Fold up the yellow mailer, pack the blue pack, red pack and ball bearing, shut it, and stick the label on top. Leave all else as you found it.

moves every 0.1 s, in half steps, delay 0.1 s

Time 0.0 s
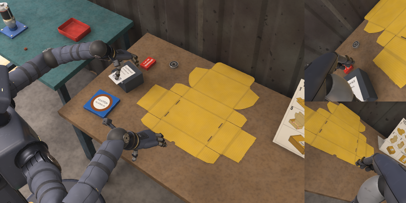C549 R462787439500600500578500563096t515488623i521606624m504606625r487607622l472604602e413728350 L438795552500600500422500437096t515512623i521394624m504394625r487393622l472396602e350780565

hold
L469490501
L420478502
L389468505
L381466508e411472547
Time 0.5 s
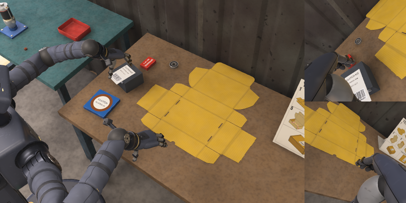C549 R462788439500600500578500563096t515488623i521606624m504606625r487607622l472604602e414728350 L427792552500600500422501437096t515512623i521394624m504394625r487393622l472396602e345780569

L383466506e396444549
L384466504e387438541
L384466504e396454527
Re500504500 L384466504e389458517
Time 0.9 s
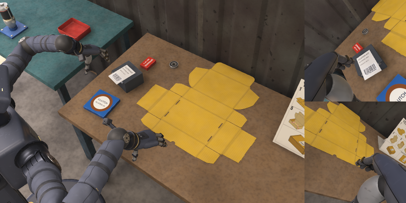C549 R462787439500600500578500563096t515488623i521606624m504606625r487607622l472604602e414728350 L401785554501600501422501437096t515512623i521394624m504394625r487393622l472396602e323771579

L414476503e415464508
L463488502
hold
hold
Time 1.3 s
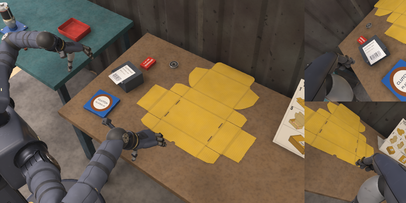C549 R462787439500600500578500563096t515488623i521606624m504606625r487607622l472604602e414728350 L386780554501600500422501437096t515512623i521394624m504394625r487393622l472396602e306765581

L500500500
hold
R498498498502502500500
R503502494504504503500e499516492
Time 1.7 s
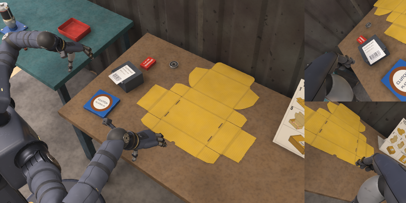C549 R462787439500600500578500563096t515488623i521606624m504606625r487607622l472604602e414728350 L386780554500600500422500437096t515512623i521394624m504394625r487393622l472396602e306765581

R503504492506506503500e504530489
R503504492507508505500e505536485
R503506492507508507500e509542483
R503508494509510508500e511552482 L500500500
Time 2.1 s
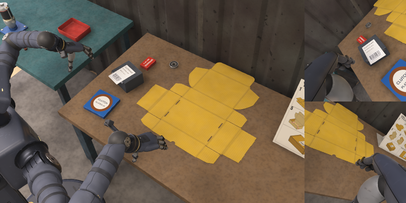C549 R463788438496600505581500558096t515488623i521606624m504606625r487607622l472604602e414734347 L386780554500600500422500437096t515512623i521394624m504394625r487393622l472396602e306765581

R502512498510510510500e515560484
R501514504510508510500e520566489
R500514514510506512500e527568497
R496514524510506512500e533572506
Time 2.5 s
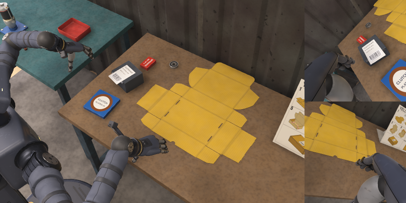C549 R463791439490599513585502553096t515488623i521606624m504606625r487607622l472604602e417747344 L386780554500600500422500437096t515512623i521394624m504394625r487393622l472396602e306765581

R490514533508504512500e540572515
R489512543506500511500e548566529
R485508552505496509500e552564539
R482502558503494507500
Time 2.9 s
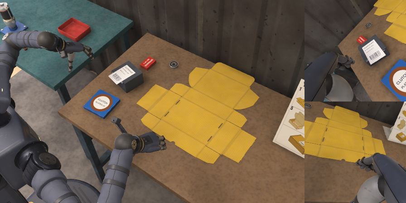C549 R460794447481596520585506552096t515488623i521606624m504606625r487607622l472604602e426762347 L386780554500600500422500437096t515512623i521394624m504394625r487393622l472396602e306765581

R477496563499492504500e560550563
R475490565496492501500
R475482565494492497500e553498570
R473482560493490493500e544472564
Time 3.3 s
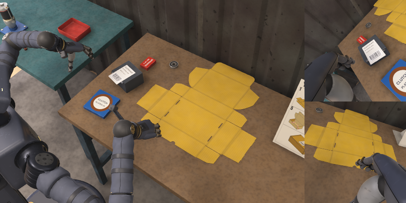C549 R455792461478596517582509557096t515488623i521606624m504606625r487607622l472604602e439774361 L386780554500600500422500437096t515512623i521394624m504394625r487393622l472396602e306765581

R474474556492490488500e541470568
R473474550490492488500e537474569 Le500500498
R476476545490494488500e529470564 Le498500500
R479476537490496486500e522466559
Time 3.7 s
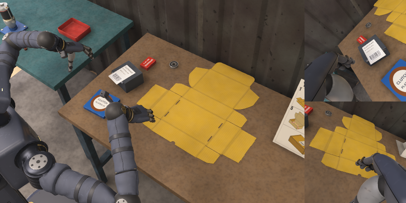C549 R450787473485598509579507561096t515488623i521606624m504606625r487607622l472604602e449768376 L386781554500600500422500437096t515512623i521394624m504394625r487393622l472396602e306765581

R483476529493498484500e515464553
R484478524492498486500e511464542
R487482518494498487500e506468536
R491486515496500489500e506480525
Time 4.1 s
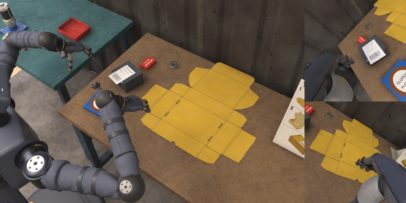C549 R447782479495600502578502563096t515488623i521606624m504606625r487607622l472604602e453760388 L386780554500600500422500437096t515512623i521394624m504394625r487393622l472396602e306765581

R494490509497500493500e503486519
hold
hold
hold
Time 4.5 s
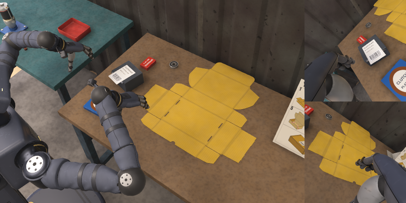C549 R446781481500600500578500563096t515488623i521606624m504606625r487607622l472604602e453756392 L386781554500600500422500437096t515512623i521394624m504394625r487393622l472396602e306765581

hold
B500500499
B500500494
R498500500498500500500 B500500486
B500500476
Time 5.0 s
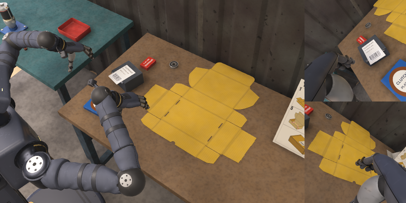C549 R446781480500600500578500562096t515488623i521606624m504606625r487607622l472604602e453757391 L387781554500600500422500438096t515512623i521394624m504394625r487393622l472396602e307765581

R502500498 L502500498 B500500467
B500500459
B500500452
R500500498 B500500445
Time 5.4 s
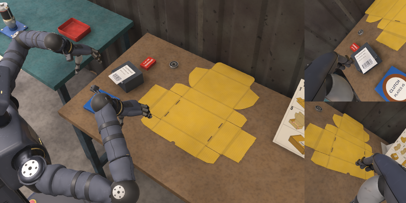C549 R449781468500600500584500554096t515488623i521606624m504606625r487607622l472604602e447756379 L397781548500600500416500446096t515512623i521394624m504394625r487393622l472396602e320765582

L500500498 B500500439
R498498498 B500500434
B500500429
B500500425
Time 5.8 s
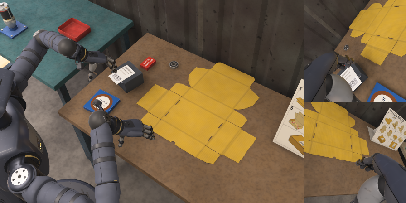C549 R452781444500600500592500538096t515488623i521606624m504606625r487607622l472604602e433756358 L415781532500600500408500462096t515512623i521394624m504394625r487393622l472396602e346765581

R500500498 B500500423
L500498498 B500500421
B500500420
B500500420
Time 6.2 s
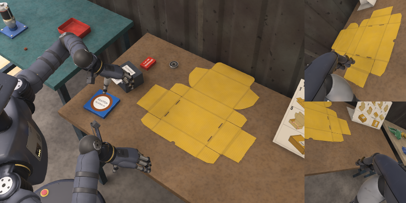C549 R448781414500600500599500515096t515488623i521606624m504606625r487607622l472604602e410756334 L434781508500600500401500485096t515512623i521394624m504394625r487393622l472396602e378765572

B500500421
B500500423
B500500427
L500500502 B500500432
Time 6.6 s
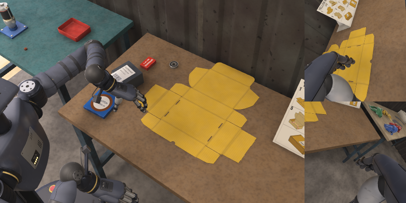C549 R437781385500600500600500491096t515488623i521606624m504606625r487607622l472604602e381756317 L446781480500600500400500509096t515512623i521394624m504394625r487393622l472396602e407765555

B500500437
B500500442
R500500502 B500500449
B500500457
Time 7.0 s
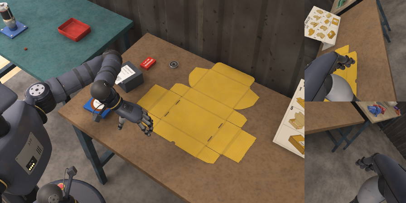C549 R423781364500600500596500471096t515488623i521606624m504606625r487607622l472604602e354756308 L451781455500600500404500529096t515512623i521394624m504394625r487393622l472396602e428765536

L500500502 B500500464
B500500472
R502500502 B500500481
L500500502 B500500491
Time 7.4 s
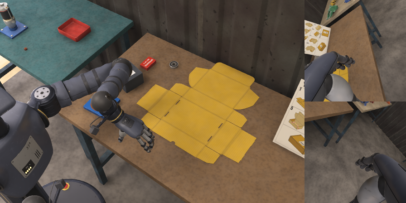C549 R414781353500600500592500460096t515488623i521606624m504606625r487607622l472604602e339756306 L451781440500600500408500540096t515512623i521394624m504394625r487393622l472396602e438765524

R502498502 L499500504 B502500498
B508500501
R502500500 L502500500 B516500501
B525500500
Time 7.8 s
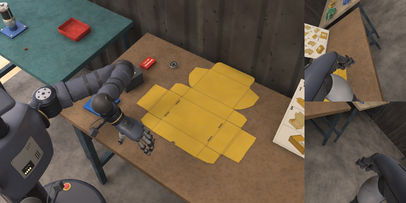C549 R413780352500600500591500459096t515488623i521606624m504606625r487607622l472604602e338756305 L452780439500600500409500541096t515512623i521394624m504394625r487393622l472396602e440765522

B534500500
B542500501
B548500501
B553500500
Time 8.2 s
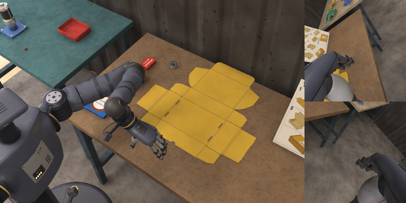C549 R427780346500600500591500459096t515488623i521606624m504606625r487607622l472604602e351756299 L465780432500600500409500541096t515512623i521394624m504394625r487393622l472396602e453765516

B559500500
B563500500
B566500500
B568500500
